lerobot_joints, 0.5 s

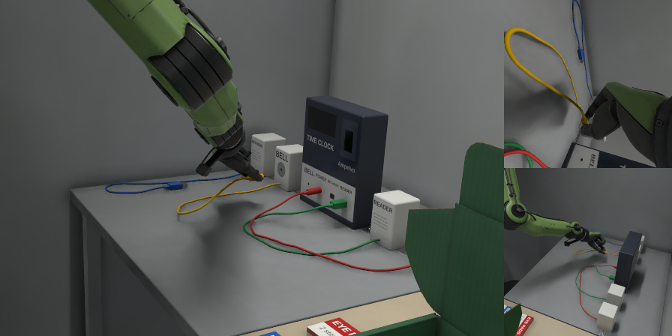R joints -24 46 91 -15 -12, 415 -485 68, 40 -63 -66, 83 55 -2, 2, tips 13 33 125, 17 56 126, 7 44 64, -10 42 56. Torso joints 827. Base. Camera -923 -533 484, 96 3 -29, 5 -100 4
{"j1.pos": -23.7, "j2.pos": 45.6, "j3.pos": 91.3, "j4.pos": -15.1, "j5.pos": -11.9, "grip.pos": 2, "thumb_x.pos": 12.9, "thumb_y.pos": 33.5, "thumb_z.pos": 124.5, "index_x.pos": 16.6, "index_y.pos": 56.1, "index_z.pos": 126.5, "middle_x.pos": 6.6, "middle_y.pos": 44.2, "middle_z.pos": 63.5, "ring_x.pos": -10.0, "ring_y.pos": 42.3, "ring_z.pos": 56.2, "t1.pos": 826.6, "forward.pos": 0.0, "left.pos": 0.0, "turn_left.pos": 0.0}

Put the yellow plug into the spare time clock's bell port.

{"j1.pos": -17.5, "j2.pos": 45.0, "j3.pos": 74.5, "j4.pos": -2.1, "j5.pos": -13.9, "grip.pos": 0, "thumb_x.pos": 15.1, "thumb_y.pos": 43.0, "thumb_z.pos": 121.5, "index_x.pos": 17.9, "index_y.pos": 45.5, "index_z.pos": 123.1, "middle_x.pos": 6.6, "middle_y.pos": 44.6, "middle_z.pos": 63.4, "ring_x.pos": -9.9, "ring_y.pos": 41.9, "ring_z.pos": 56.6, "t1.pos": 826.7, "forward.pos": 0.0, "left.pos": 0.0, "turn_left.pos": 0.0}
